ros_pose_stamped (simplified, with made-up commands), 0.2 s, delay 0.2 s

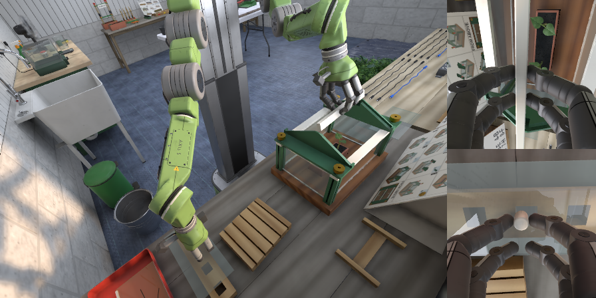R 451 -553 49, 0 0 -100, -100 0 0, 15, tips 18 -15 147, 18 16 147, -18 12 147, -18 -11 147. L 512 -5 272, 30 7 -95, -95 5 -30, 6, tips 19 10 146, 18 -12 146, -18 -11 146, -18 11 146. Base. Camera 751 -569 661, -64 36 -68, 61 77 -17
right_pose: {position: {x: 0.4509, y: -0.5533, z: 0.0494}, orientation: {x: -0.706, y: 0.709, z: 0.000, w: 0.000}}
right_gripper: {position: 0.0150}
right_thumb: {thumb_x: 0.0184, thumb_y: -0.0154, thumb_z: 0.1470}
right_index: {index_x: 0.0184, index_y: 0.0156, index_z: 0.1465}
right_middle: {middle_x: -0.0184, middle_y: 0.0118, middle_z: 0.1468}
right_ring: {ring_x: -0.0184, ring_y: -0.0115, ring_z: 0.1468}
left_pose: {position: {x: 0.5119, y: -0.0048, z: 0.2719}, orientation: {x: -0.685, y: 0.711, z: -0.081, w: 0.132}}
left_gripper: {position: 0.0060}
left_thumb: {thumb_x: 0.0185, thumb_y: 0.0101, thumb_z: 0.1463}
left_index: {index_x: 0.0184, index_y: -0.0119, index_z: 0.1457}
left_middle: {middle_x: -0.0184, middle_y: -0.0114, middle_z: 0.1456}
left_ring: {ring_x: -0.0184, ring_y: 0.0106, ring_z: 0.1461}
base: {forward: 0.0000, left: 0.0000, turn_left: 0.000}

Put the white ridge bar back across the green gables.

right_pose: {position: {x: 0.4509, y: -0.5535, z: 0.0501}, orientation: {x: -0.706, y: 0.709, z: -0.001, w: 0.000}}
right_gripper: {position: 0.0045}
right_thumb: {thumb_x: 0.0184, thumb_y: -0.0075, thumb_z: 0.1441}
right_index: {index_x: 0.0184, index_y: 0.0076, index_z: 0.1432}
right_middle: {middle_x: -0.0184, middle_y: -0.0002, middle_z: 0.1429}
right_ring: {ring_x: -0.0184, ring_y: 0.0005, ring_z: 0.1430}
left_pose: {position: {x: 0.5115, y: -0.0047, z: 0.2720}, orientation: {x: -0.685, y: 0.711, z: -0.081, w: 0.132}}
left_gripper: {position: 0.0000}
left_thumb: {thumb_x: 0.0185, thumb_y: -0.0065, thumb_z: 0.1382}
left_index: {index_x: 0.0184, index_y: 0.0117, index_z: 0.1341}
left_middle: {middle_x: -0.0184, middle_y: 0.0111, middle_z: 0.1339}
left_ring: {ring_x: -0.0184, ring_y: -0.0131, ring_z: 0.1337}
base: {forward: 0.0001, left: -0.0002, turn_left: 0.000}
